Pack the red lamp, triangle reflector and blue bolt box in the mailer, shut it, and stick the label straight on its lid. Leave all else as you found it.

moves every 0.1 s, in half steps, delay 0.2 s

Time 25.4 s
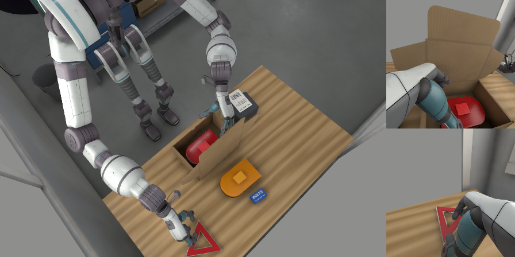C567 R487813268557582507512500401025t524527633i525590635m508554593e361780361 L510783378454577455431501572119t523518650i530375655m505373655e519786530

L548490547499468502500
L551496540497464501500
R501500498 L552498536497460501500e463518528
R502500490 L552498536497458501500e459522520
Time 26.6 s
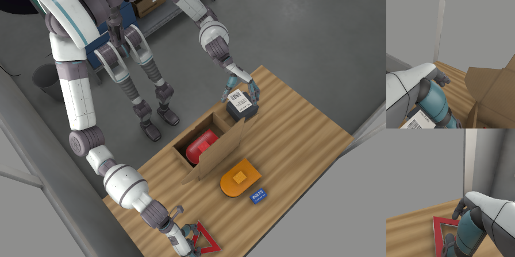C567 R492813251557582509515500401025t524527633i525590635m508554593e376770352 L541777404498573432400501505119t521514652i530372654m505371655e498796541

R513534484497500501500 L550498531498458499500e476518469
R508536497 L545498527498462499500e479516468
R504528500 L540496523498468499500e482512469
R500520500 L529500518500476500500e488510476
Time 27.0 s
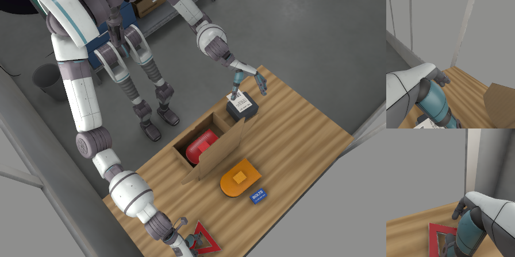C567 R495818245557582510516500401025t524527633i525590635m508554593e382768351 L551777410514572432402500480119t521514652i530372654m505371655e494799537

R500512500500500500500 L519502512500484500500e492506484
L509502504500492500500e496504490
Le500502496
hold
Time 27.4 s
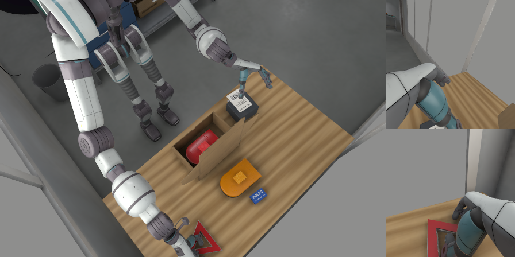C567 R495822245557582509516500401025t525527633i525590635m508554593e384768351 L558776415527571434407500462119t521514652i530372654m505371655e491801532

hold
Rt499500500
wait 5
Rt499504500i500497500
Rt499505500i500495500
hold
